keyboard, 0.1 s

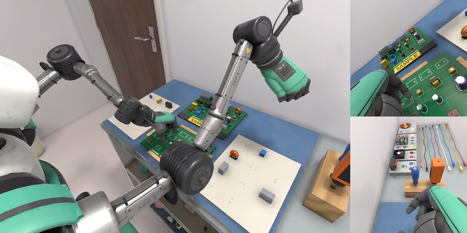R 296 294 430, 38 77 51, 52 27 -81, 21, tips 15 21 124, 15 71 125, 7 44 74, -10 40 66, -21 39 59. L -68 476 446, 4 100 0, -68 3 -73, 16, tips 15 -26 124, 15 -69 126, 6 -44 74, -10 -40 66, -22 -39 59. Base. Camera 551, -6 64 76, 100 10 0

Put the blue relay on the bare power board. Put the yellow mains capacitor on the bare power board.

R> a5 f12 w5 k4 q3 j1 L> x1
